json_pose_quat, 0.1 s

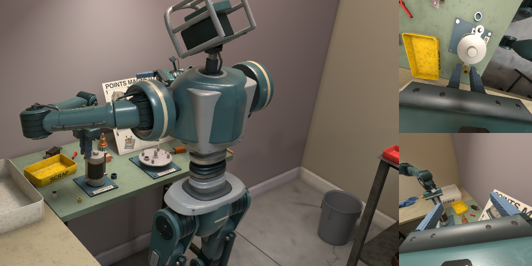R 527 -99 1145, 27 96 -7, 96 -27 6, 110. L 388 238 973, 0 0 -100, -99 -12 0, 20. Base. Camera -1000 974 1891, 65 -61 -46, -64 -76 11
{"right": {"position": [0.527, -0.099, 1.145], "rotation": [0.395, -0.571, -0.458, -0.556], "gripper": 0.110}, "left": {"position": [0.388, 0.238, 0.973], "rotation": [0.001, -0.747, 0.664, 0.000], "gripper": 0.020}, "base": [0.000, 0.000, 0.000]}

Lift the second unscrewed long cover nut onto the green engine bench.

{"left": {"gripper": 0.000}}
